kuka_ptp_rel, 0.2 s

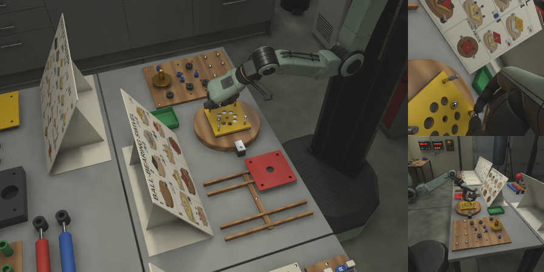R joints 23 1 113 -23 -78 -4, 489 -273 72, -20 -34 -92, 86 -50 0, 2, tips 22 40 129, 25 68 131, 8 54 76, -13 52 68. Torso joints 710. Base. Camera 1275 382 1071, -49 -45 -75, -67 75 -2

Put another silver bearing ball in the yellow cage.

PTP_REL {A1 -0.76, A2 -0.29, A3 -3.46, A4 -1.07, A5 2.93, A6 2.00}
GRIP(0.0)
